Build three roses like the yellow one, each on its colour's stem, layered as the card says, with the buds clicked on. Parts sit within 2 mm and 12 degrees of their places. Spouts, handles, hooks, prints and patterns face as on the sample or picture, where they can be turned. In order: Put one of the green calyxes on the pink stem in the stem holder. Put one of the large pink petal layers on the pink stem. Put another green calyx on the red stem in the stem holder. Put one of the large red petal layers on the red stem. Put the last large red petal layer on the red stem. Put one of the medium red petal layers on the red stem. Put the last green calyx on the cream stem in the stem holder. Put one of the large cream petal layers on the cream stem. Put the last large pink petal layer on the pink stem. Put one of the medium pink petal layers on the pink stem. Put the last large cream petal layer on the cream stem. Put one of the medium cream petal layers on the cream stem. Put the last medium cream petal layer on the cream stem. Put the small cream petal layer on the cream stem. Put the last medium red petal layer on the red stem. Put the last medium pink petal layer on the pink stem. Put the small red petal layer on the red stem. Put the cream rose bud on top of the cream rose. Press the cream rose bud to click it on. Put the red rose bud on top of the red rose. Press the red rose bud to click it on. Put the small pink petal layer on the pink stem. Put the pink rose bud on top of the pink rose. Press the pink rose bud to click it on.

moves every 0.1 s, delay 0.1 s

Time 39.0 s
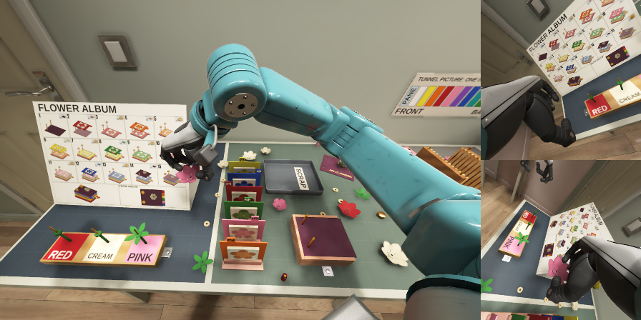C542 R470569309500600500406500534021t517522606i517572607m506544572e551553326 L386568278500600500523500403027t516482607i516424607m506457574e375556194 E474542

R454516472500481500500
R458515474500483500500
R464514478500485501500
R473513484500489501500
R482511489500492501500
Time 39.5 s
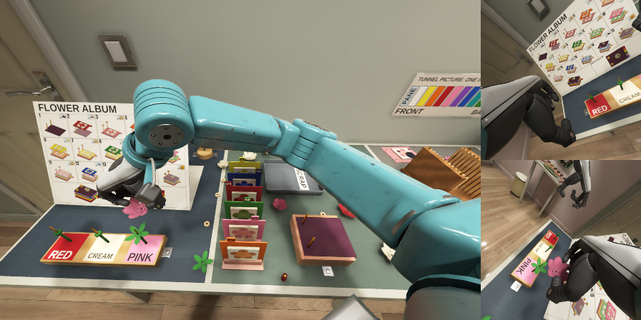C542 R449576297501600500400501506021t517522606i517572607m506544572e535556322 L386568278500600500523500403027t516482607i516424607m506457574e375556194 E474542

R490508493
R496503497499498501500
hold
R500500501500500500500
hold
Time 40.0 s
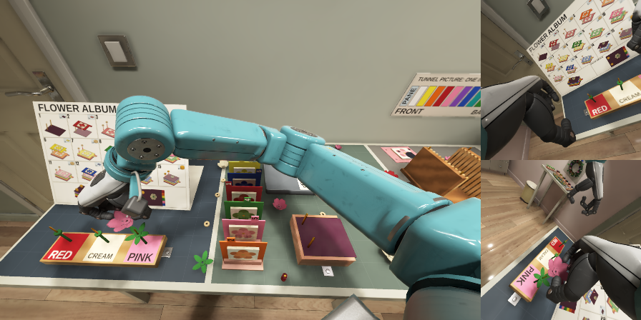C542 R444579293500600500400500497021t517522606i517572607m506544572e531558320 L386568278500600500523500403027t516482607i516424607m506457574e375556194 E474542

R500500500
hold
hold
R501508500499500500500
R501516499e506508500
R501519499499500501500e506509500
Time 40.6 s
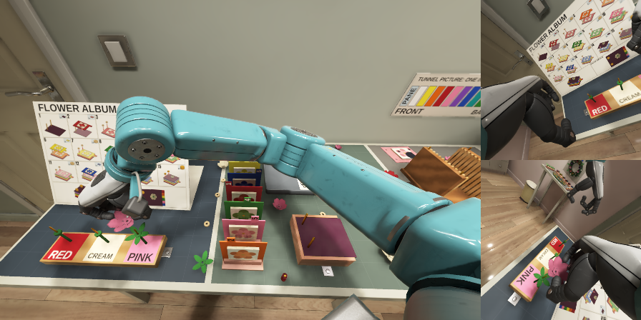C542 R444581294500600500400500498021t517522606i517572607m506544572e531559320 L386568278500600500523500403027t516482607i516424607m506457574e375556194 E474542

R500516499498500501500
R499511500
R499506501
R499504501
R500504501
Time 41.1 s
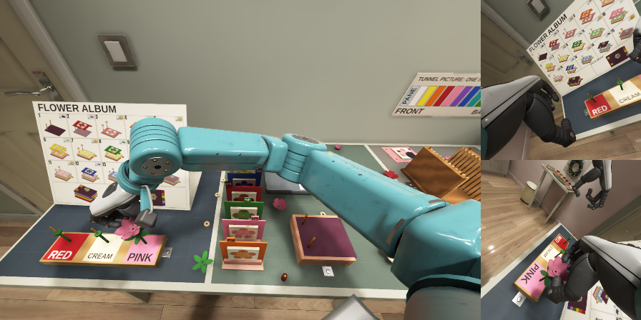C542 R444588293499600497400499498021t517522606i517572607m506544572e533562320 L386568278500600500523500403027t516482607i516424607m506457574e375556194 E474542

R500505500
R500506500
R500507500
R500507500
R500506500
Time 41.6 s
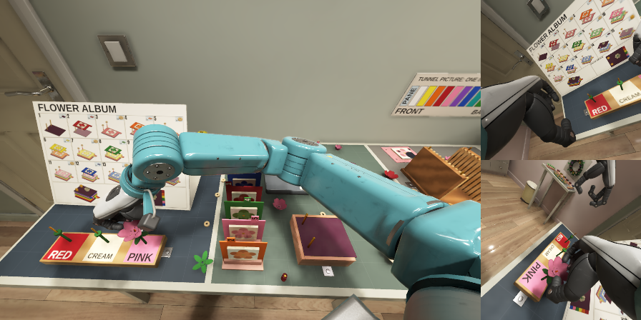C542 R444591293499600497400499498021t517522606i517572607m506544572e534564319 L386568278500600500523500403027t516482607i516424607m506457574e375556194 E474542

R500506500
hold
hold
R500500500
hold
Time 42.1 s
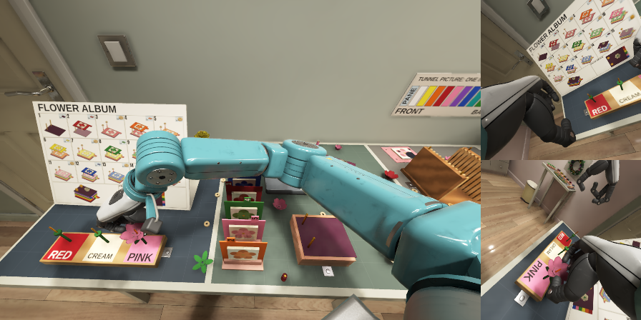C542 R444593293499600497400499498021t517522606i517572607m506544572e534565319 L386568278500600500523500403027t516482607i516424607m506457574e375556194 E474542

hold
hold
hold
hold
hold
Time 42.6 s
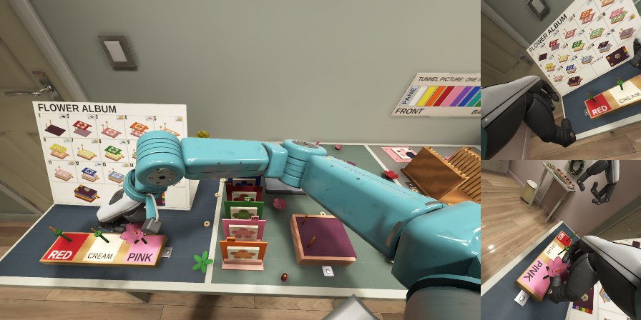C542 R444593293499600497400499498021t517522606i517572607m506544572e534565319 L386568278500600500523500403027t516482607i516424607m506457574e375556194 E474542

hold
hold
hold
hold
hold
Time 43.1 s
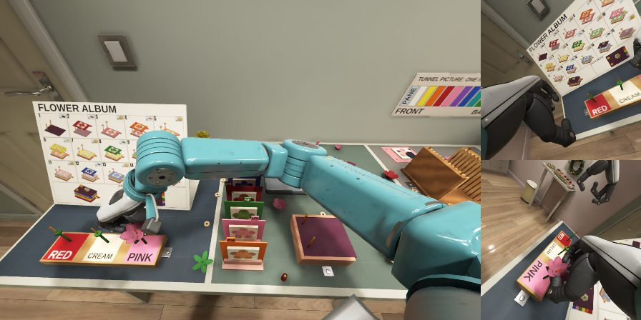C542 R444593293499600497400499498021t517522606i517572607m506544572e534565319 L386568278500600500523500403027t516482607i516424607m506457574e375556194 E474542

hold
hold
hold
hold
hold
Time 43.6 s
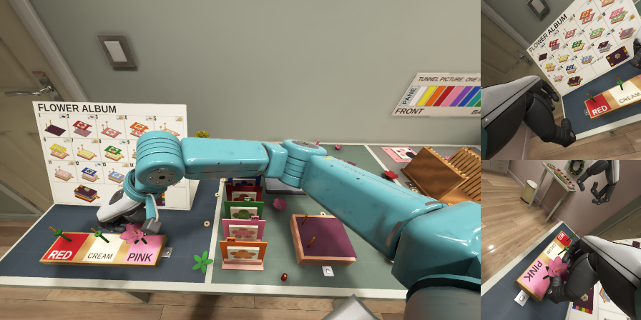C542 R444593293499600497400499498021t517522606i517572607m506544572e534565319 L386568278500600500523500403027t516482607i516424607m506457574e375556194 E474542

hold
hold
Ri500501500m500500501
Rt499497502i499503502
Rt499493505i499507506
Rt498490506i498509506m500500501
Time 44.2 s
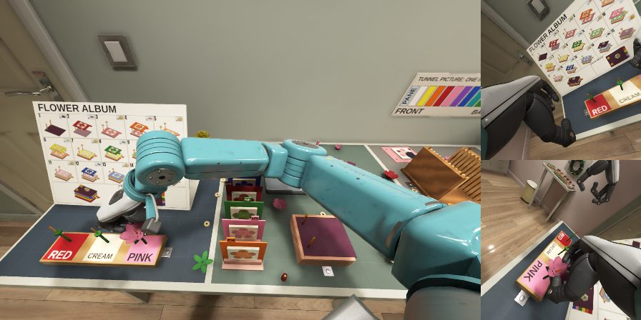C542 R444593293499600497400499498022t517521607i517573608m506544573e534565319 L386568278500600500523500403027t516482607i516424607m506457574e375556194 E474542

Ri499508506
Rt498495503
Ri500502501
R500499500t500499501
R500498500
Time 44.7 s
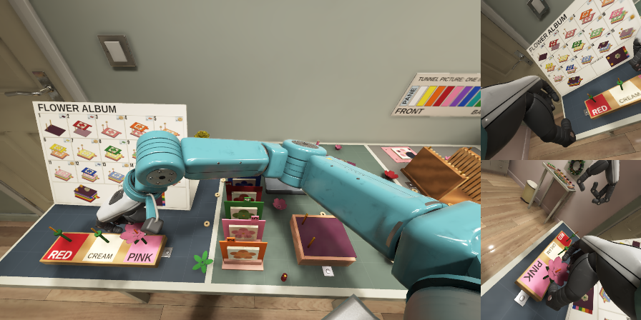C542 R444593293499600497400499498037t514511613i515583615m506544574e534565319 L386568278500600500523500403027t516482607i516424607m506457574e375556194 E474542

R500497500
R500496500
R500495500
R500495500
R500494499
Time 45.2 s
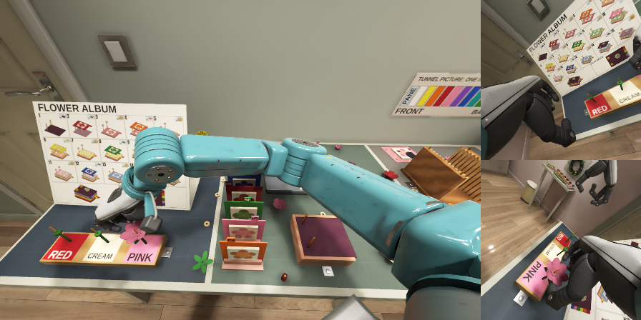C542 R444591293499600497400499498038t515511614i515583615m506544574e534564319 L386568278500600500523500403027t516482607i516424607m506457574e375556194 E474542

R500492500
R500489500
R501487501
R504484502500501500500
R509480506500503500500
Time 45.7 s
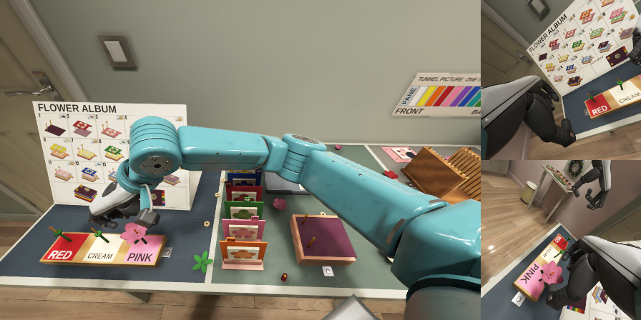C542 R444586293499600497400499498038t515511614i515583615m506544574e533562320 L386568278500600500523500403027t516482607i516424607m506457574e375556194 E474542

R522476515501507500500
R535476522500510500500
R543479527500512499500
R545482528500513499500
R545483528500513499500
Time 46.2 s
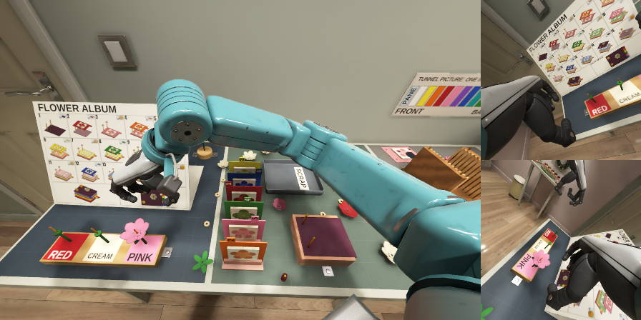C542 R457575302499600498401499512038t515511614i515583615m506544574e544557324 L386568278500600500523500403027t516482607i516424607m506457574e375556194 E474542

R545485529500514499500e545489504
R545487529500514499500
R546490529500513499500
R547493529501513499500
R547495530501514499500
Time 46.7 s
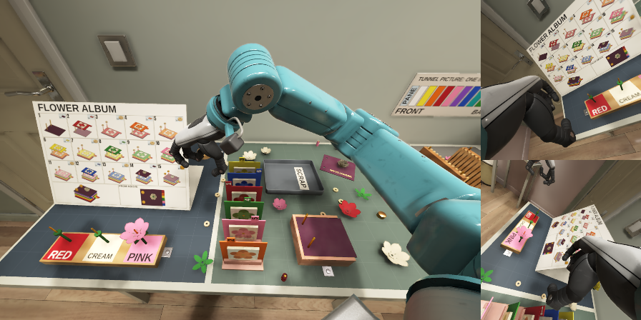C542 R482567317499600498407499536038t515511614i515583615m506544574e568552325 L386568278500600500523500403027t516482607i516424607m506457574e375556194 E474542

R547497530500514499500
R546498530500514500500
R547500529500514499500
R547501529500514499500
R547502530500514499500
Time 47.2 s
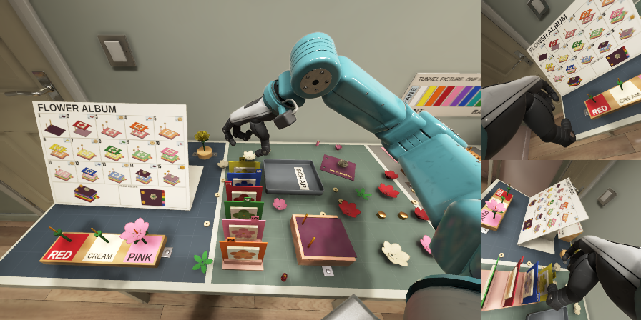C542 R507566333499600499419500558038t515511614i515583615m506544574e592550317 L386568278500600500523500403027t516482607i516424607m506457574e375556194 E474542

R545503529501513499500
R540504525501511499500
R533504521500510500500
R524503516500507500500
R516502510500505499500
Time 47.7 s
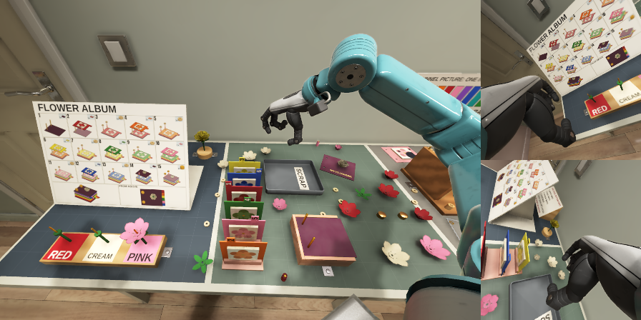C542 R529567347499600500434500575038t515511614i515583615m506544574e609547306 L386568278500600500523500403027t516482607i516424607m506457574e375556194 E474542

R508501505
hold
hold
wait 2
B499499500
B498495497
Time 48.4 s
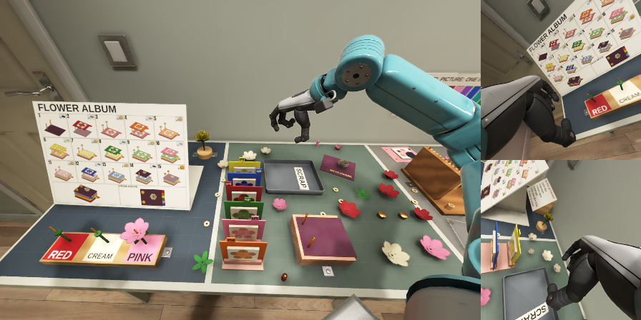C542 R533568350500600500437500578038t515511614i515583615m506544574e611547304 L386568278500600500523500403027t516482607i516424607m506457574e375556194 E474542

B495486492
B492476487
B488466482
B485458477
B483451473
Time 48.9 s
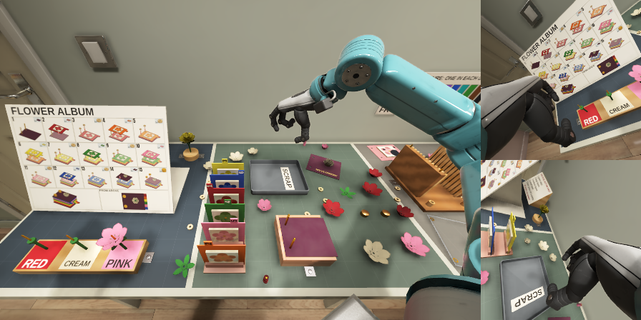C542 R534568350501600500437501578038t515511614i515583615m506544574e611547304 L387568278500600500523500403027t516482607i516424607m506457574e375556194 E474542

B481445470
B479442468
B478440467
B478439466
B478440467
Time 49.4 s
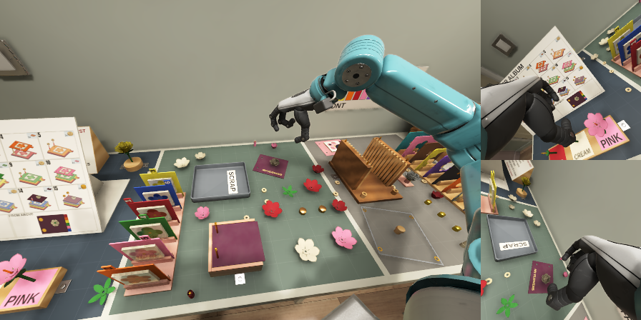C542 R533568350500600500437500578038t515511614i515583615m506544574e611547304 L386568278500600500523500403027t516482607i516424607m506457574e375556194 E474542

B479443469
B481448471
B483453474
B486460478
B489469482
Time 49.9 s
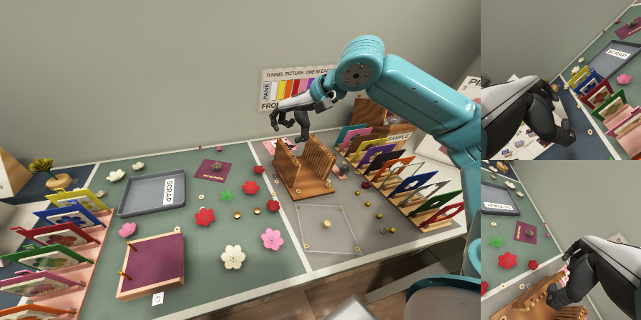C542 R533568350500600500437500578038t515511614i515583615m506544574e610546304 L386567278500600500523500403027t516482607i516424607m506457574e375556194 E474542

B493478487
B496487493
hold
hold
hold
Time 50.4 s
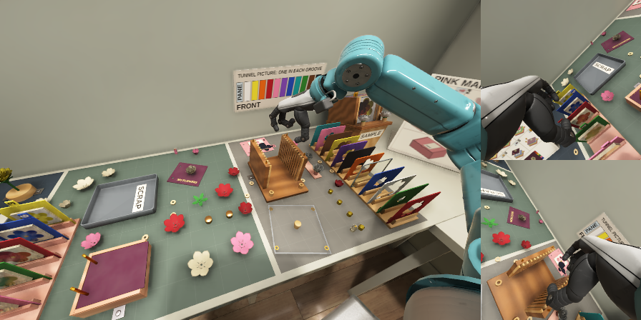C542 R533568350500600500437500578038t515511614i515583615m506544574e610547304 L386567278500600500523500403027t516482607i516424607m506457574e374556194 E474542

hold
hold
hold
hold
E506501
E527503
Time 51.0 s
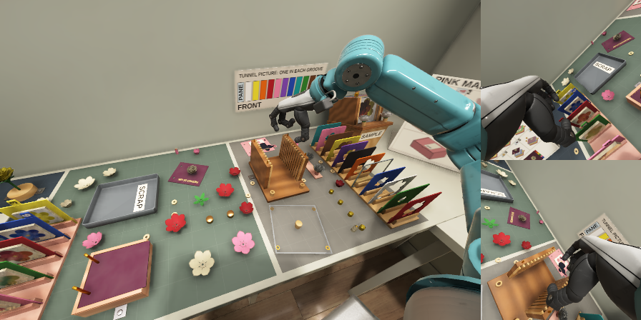C542 R533568350500600500437500578038t515511614i515583615m506544574e611547304 L386568278500600500523500403027t516482607i516424607m506457574e375556194 E474542

E558506
E589509
E607512
E608512
E588510
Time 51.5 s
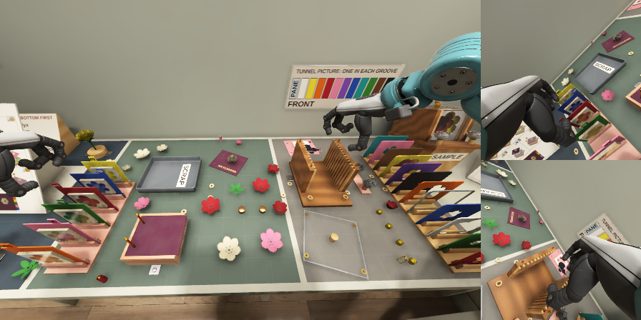C544 R571567333500600500466500594038t515511614i515583615m506544574e629546265 L409567313500600500490500400027t516482607i516424607m506457574e370555237 E493544

E555506
hold
hold
hold
hold
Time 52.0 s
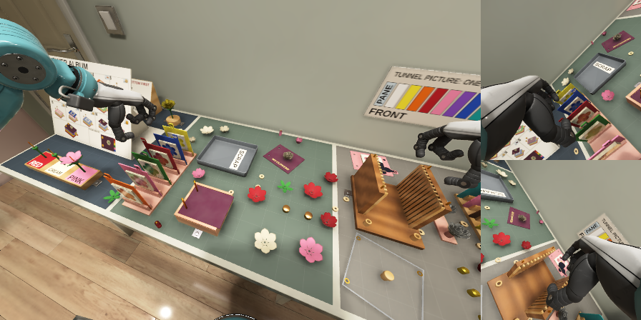C546 R600566307500600500496500600038t515511614i515583615m506544574e634545224 L439566338500600500460500408027t516482607i516424607m506457574e379554277 E511546

hold
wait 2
Le495489496
Le492480493
Le491478492
Le493480493
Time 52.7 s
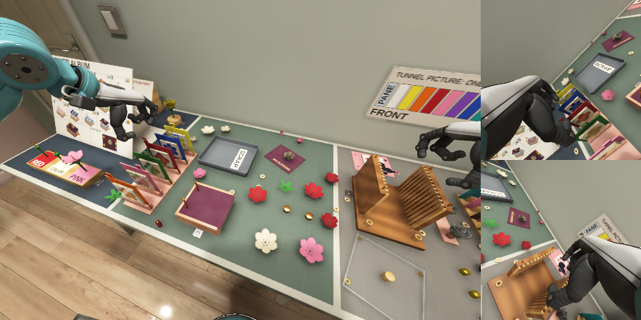C546 R600566307500600500497500600038t515511614i515583615m506544574e634545224 L440566338500600500460500408027t516482607i516424607m506457574e378550276 E511546

Le495482494
Le496483494
Le497485495
Le497489496
Le498490497
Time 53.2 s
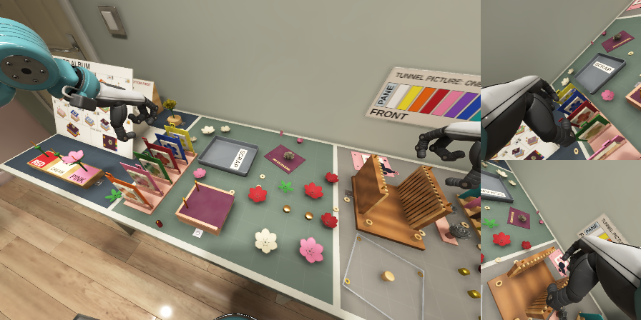C546 R600566307500600500497500600038t515511614i515583615m506544574e634545224 L440566338500600500460500408027t516482607i516424607m506457574e375541273 E511546

Le498490497
Le498488496
hold
Re500498499 Le499490497
Le499489497
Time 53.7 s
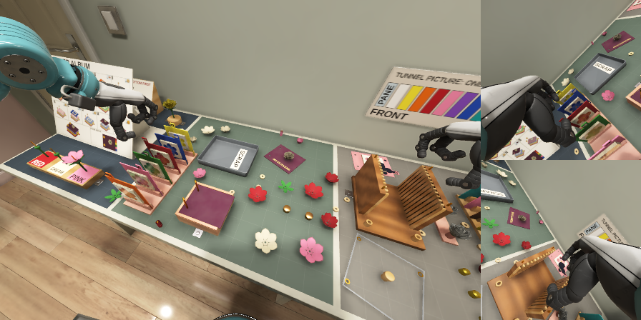C546 R600567307500600500497500600038t515511614i515583615m506544574e634545224 L440566338500600500460500408027t516482607i516424607m506457574e374535271 E511546

Re500501500 Le499489497
Re500502501 Le500490497
Re500502502 Le500490497
Le501489497
Le501489497
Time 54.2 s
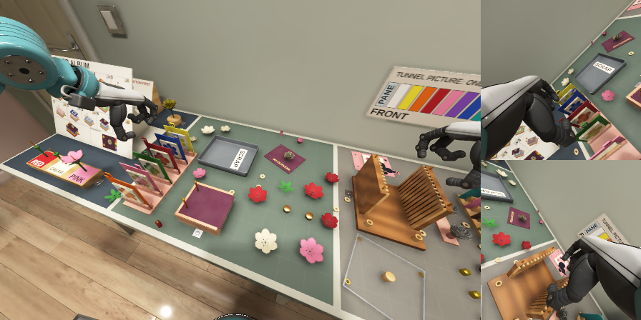C546 R600566307500600500497500600038t515511614i515583615m506544574e634545224 L440566338500600500460500408027t516482607i516424607m506457574e374530270 E511546

Le501488497
Le501489497
Le502486497
Le502484496
Le503482496
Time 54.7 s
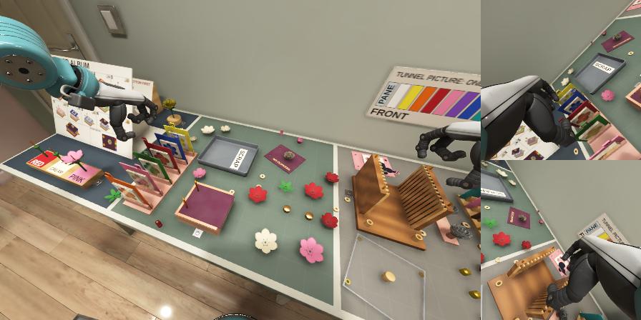C546 R600566307500600500497500600038t515511614i515583615m506544574e634545224 L440566338500600500460500408027t516482607i516424607m506457574e374523268 E511546

hold
hold
hold
hold
L510501499t500498500i500502501
L521502498500501500500i500501500
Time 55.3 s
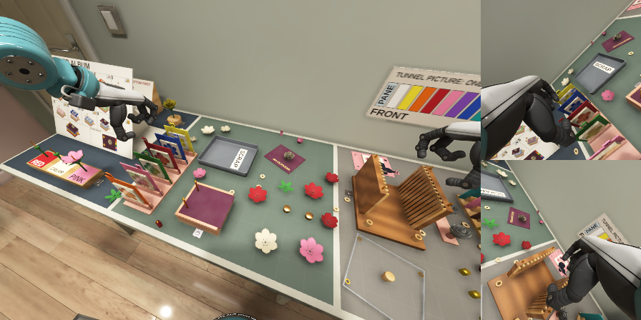C546 R600566307500600500497500600038t515511614i515583615m506544574e634545224 L440566338500600500460500408027t516482607i516424607m506457574e375519267 E511546

L535504496500502500500t501495499i501504499m500500498e514490520
L546506495500502500500t500499500i500501500m500500501e520492529
L551510495500502500500t500497499i500504499m500500499e525495535
L551512495500502500500t500501500i500499501m500500501e528498536
L550513495500502499500
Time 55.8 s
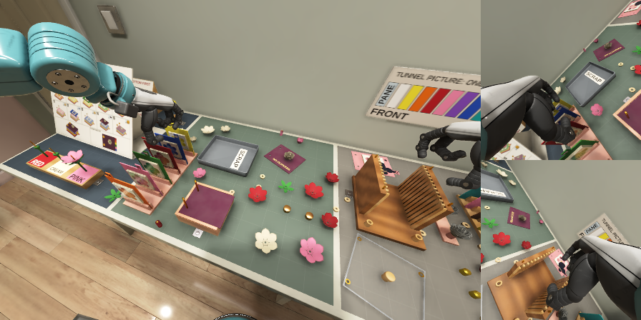C546 R600566307500600500497500600038t515511614i515583615m506544574e634545224 L459569336500600500457500410022t516479606i517427607m506457574e384514279 E511546

L550514495500502499500
L550515495501503499500
L549517495
L548519495500502500500e546495526
L548519495500502500500
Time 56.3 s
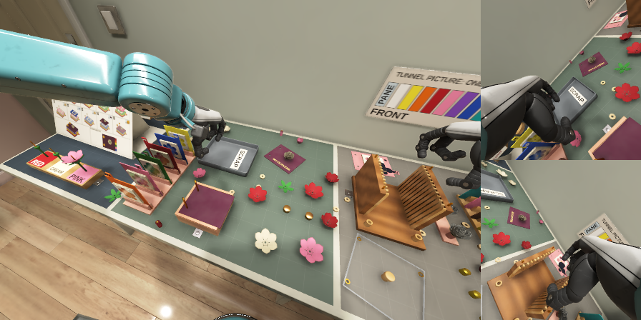C546 R600566307500600500497500600038t515511614i515583615m506544574e634545224 L485577333500600500454500411023t516480606i517426608m506457574e404511296 E511546

L548520495500502500500
L548521495500502499500
L547522496500502499500e546512515
L546523496501503499500e546513512
L546524496e546515509
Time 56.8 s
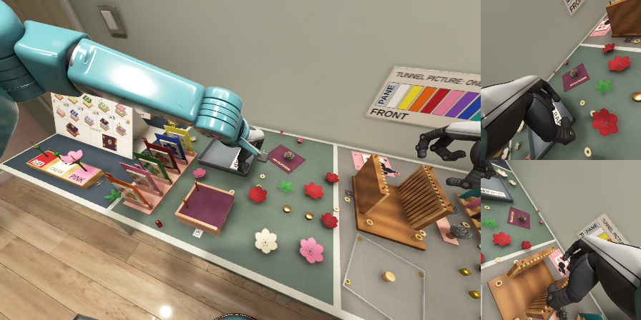C546 R600566307500600500497500600038t515511614i515583615m506544574e634545224 L511587330500600499451499413023t516480606i517426608m506456574e430514307 E511546

L544524495500502500500e546518506
L538523495e539518503
L529522497500501500500e530516501
L519517499501501499500
L512513499
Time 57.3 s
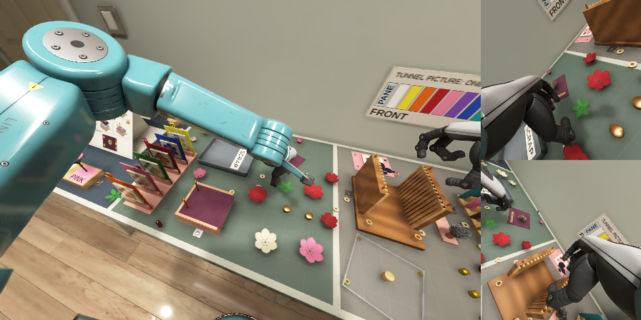C546 R600566307500600500497500600038t515511614i515583615m506544574e634545224 L532600328499600499448499415023t516480606i517426608m506456574e452523310 E511546

L506507499
hold
hold
hold
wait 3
L500509500500501500500
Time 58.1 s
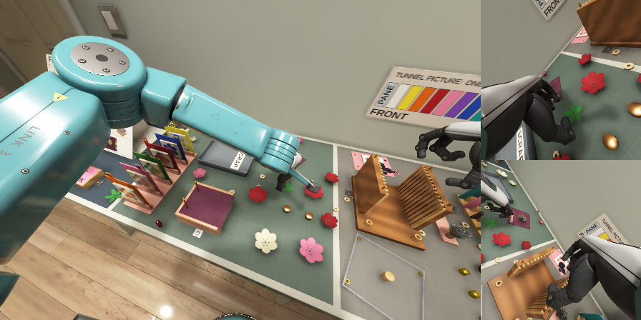C546 R600566307500600500497500600038t515511614i515583615m506544574e634545224 L535604328500600500447500415023t516480606i517426608m506456574e455526310 E511546

L499517500
L499520500499501501500e500518503
L500518500e498522503
L500514500500500500500
L500509500
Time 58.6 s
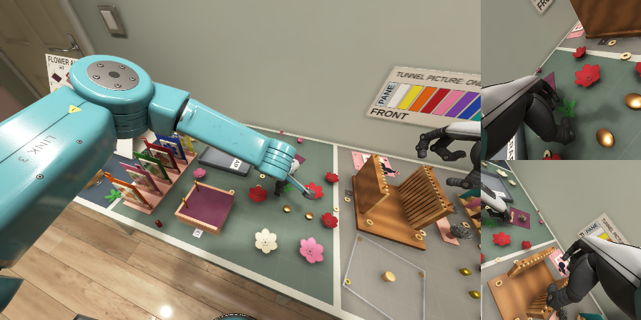C546 R600566307500600500497500600038t515511614i515583615m506544574e634545224 L535611328499600499446499416023t516480606i517426608m506456574e455532311 E511546

L500505500
hold
hold
Li499499501
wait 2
L499501499t501494500i501505501
L499499499t501489500i501510501
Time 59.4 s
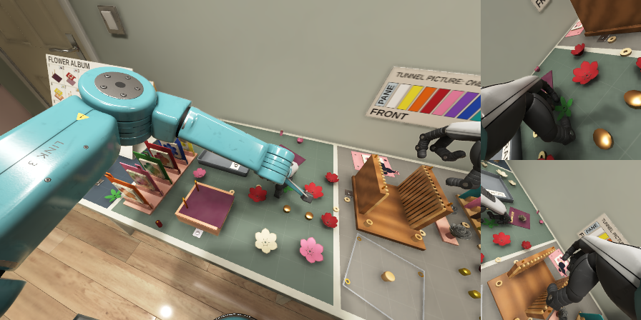C546 R600566307500600500497500600038t515511614i515583615m506544574e634545224 L535613328500600500446500416023t516480606i517427607m506456574e455535311 E511546

Lt500498500i500501500m500500499
L500500499t500500499i500500499m500500498
Lt500501499i500499499m500500497
Lm500500497
Lt500500501i500501501m500500502
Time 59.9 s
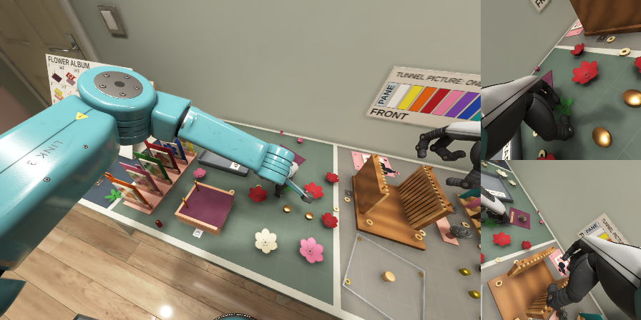C546 R600566307500600500497500600038t515511614i515583615m506544574e634545224 L535613328500600500446500416015t517474606i517431607m506456572e455535311 E511546

Lt500496501i500504501
hold
Li501505500
Lt500497500
Lt500500499i500501500
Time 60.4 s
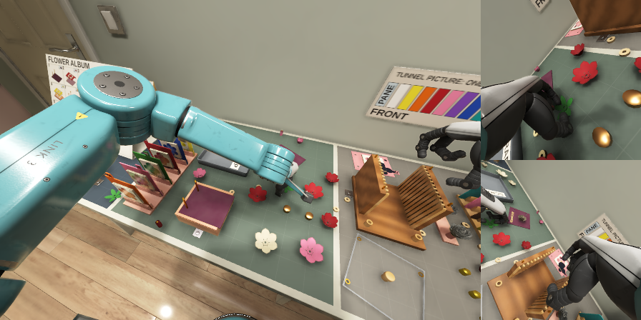C546 R600566307500600500497500600038t515511614i515583615m506544574e634545224 L535613328500600500446500416009t517471607i518436608m506457574e455535311 E511546

Li500501499m500500499
Li500502499m500500497
hold
Lm500500497
Lt500499500
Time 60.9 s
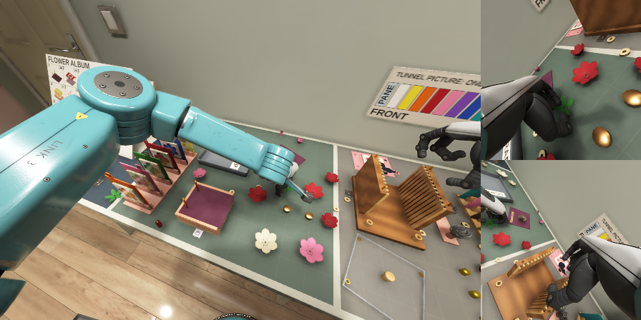C546 R600566307500600500497500600038t515511614i515583615m506544574e634545224 L535613328500600500446500416008t517471606i518438607m506456571e455535311 E511546

Li500501500
Lm500500499
L500499500
L500497500t501499500i500501500
L500493500
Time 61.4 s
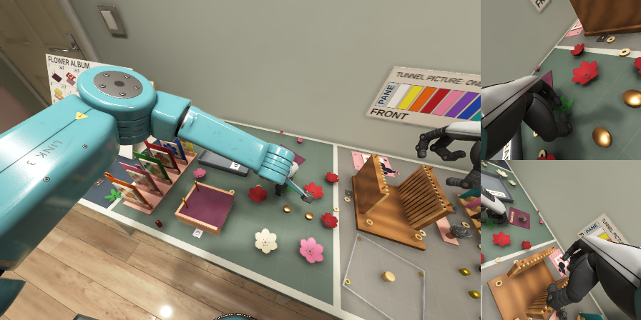C546 R600566307500600500497500600038t515511614i515583615m506544574e634545224 L535613328500600500446500416007t517470606i518439607m506456570e455535311 E511546

L500489500i500501500
L500487500t500499500
L500487500
L500488500m500500501
L500492500
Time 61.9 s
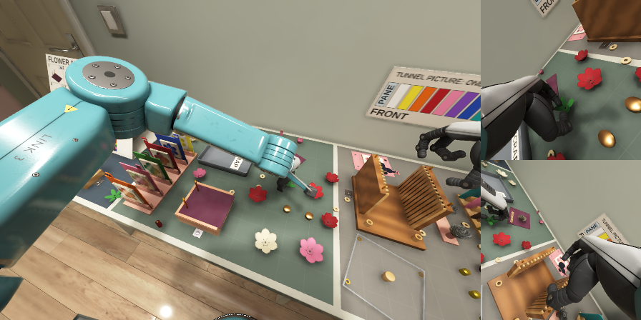C546 R600566307500600500497500600038t515511614i515583615m506544574e634545224 L535607328500600500446500416006t518469606i518439607m506457570e454531311 E511546

Lm500500502
Li500501500
hold
Lt500501500m500500501
L495498501500499500500m500500501
